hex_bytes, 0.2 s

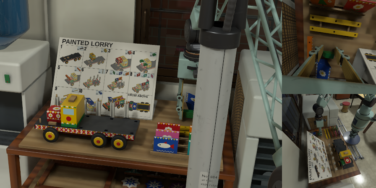R 221 706 1458, 0 100 6, -99 0 14, 51. Camera 756, 2 40 92, 100 -4 0

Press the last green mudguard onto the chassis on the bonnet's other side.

85C8A3754800800800C17
